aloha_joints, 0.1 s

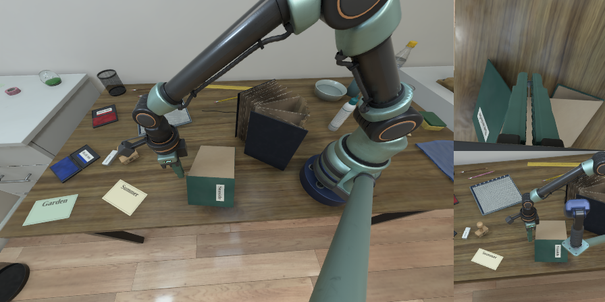R joints -53 41 85 54 169, 297 389 85, 1 1 -100, 90 -45 0, 5. Camera 37 414 497, 46 -37 -81, -62 -78 0
[-0.919, 0.716, 1.475, 0.941, 2.952, 0.06]

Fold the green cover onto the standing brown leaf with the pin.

[-0.926, 0.715, 1.468, 0.950, 2.954, 0.07]
